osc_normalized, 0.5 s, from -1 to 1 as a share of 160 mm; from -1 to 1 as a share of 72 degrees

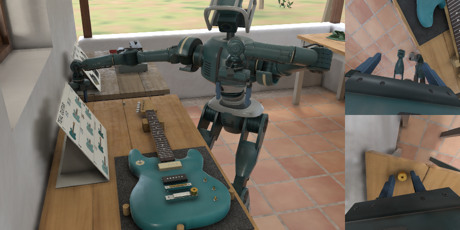R 337 -753 21, 1 1 -100, -95 31 -1, 42. L 378 176 245, 0 0 -100, 0 -100 0, 110. Base. Camera 1523 657 745, -76 -50 -42, -55 84 -2

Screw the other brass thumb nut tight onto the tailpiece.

[-0.002, -0.001, -0.018, 0.000, 0.000, 0.000, 0.96, 0.000, 0.000, 0.000, 0.000, 0.000, 0.000, -1.00, 0.000, 0.000, 0.000]
